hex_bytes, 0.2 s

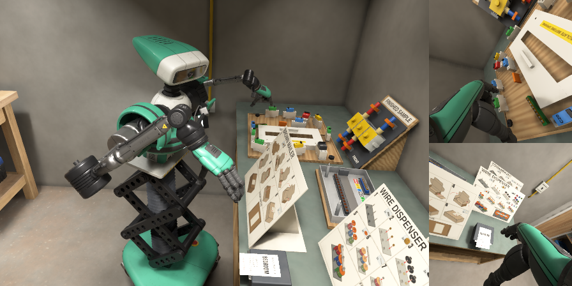R 26 517 677, 0 100 0, 92 0 -40, 96, tips 15 -12 123, 21 106 124, 4 106 125, -13 107 122, -28 104 102. L 284 675 1649, -3 90 43, -99 1 -10, 68, tips 15 10 124, 15 -104 124, 7 -43 74, -10 -40 66, -21 -39 60. Base. Camera 826, 1 49 87, 100 -3 0

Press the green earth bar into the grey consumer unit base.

8008008008008008000008008008008008008008008008008008008008008008009027FAA1680080080048C800800800800800800800800800800800800800800800800800800
